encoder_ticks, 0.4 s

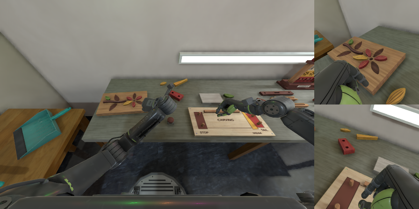R joints 2 78 -9 113 81 -47 28, 438 -337 866, -2 38 -93, 100 4 -1, 0, tips 15 38 124, 16 56 126, 6 43 74, -10 40 66, -21 39 60. L joints 35 -6 -47 94 -28 -115 105, 515 30 836, 40 -9 -91, -38 -92 -7, 25, tips 15 -19 124, 15 -74 126, 6 -44 74, -10 -40 66, -22 -39 60. Torso joints 362. Base. Head 0 49. Camera 100 -3 1328, 66 0 -75, 0 -100 0
2076,2936,1950,3333,2970,1509,2362,0,15,38,124,16,56,126,6,43,74,-10,40,66,-21,39,60,2445,1984,1511,3115,1728,739,3246,25,15,-19,124,15,-74,126,6,-44,74,-10,-40,66,-22,-39,60,362,0,0,2048,2048,2603

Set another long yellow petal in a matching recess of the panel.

2076,2936,1950,3334,2970,1509,2363,0,15,38,125,16,56,126,7,43,75,-10,40,67,-21,39,60,2513,1916,1533,2897,1750,755,3403,24,15,-20,124,15,-73,126,6,-44,73,-10,-40,66,-21,-39,59,362,0,0,2048,2048,2602
